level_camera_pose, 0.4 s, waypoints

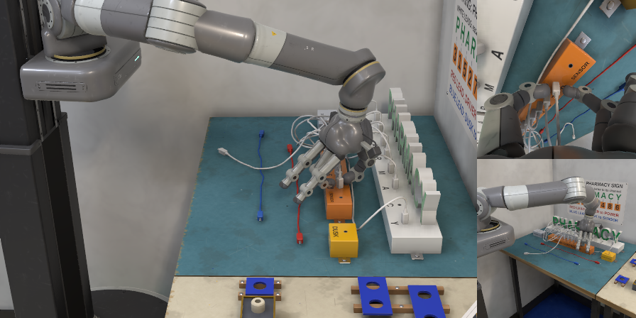R 199 811 1526, -12 99 12, -89 -5 -46, 21, tips 0 -23 158, 30 123 158, 0 21 160, -30 123 158. Base. Camera 1660, -1 44 90, 100 3 0
R550703632488599512411495454021t500500500i500500500m500500500r500500500 B500500500

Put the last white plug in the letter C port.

R550701632488599512411495454022i500501499r500502498
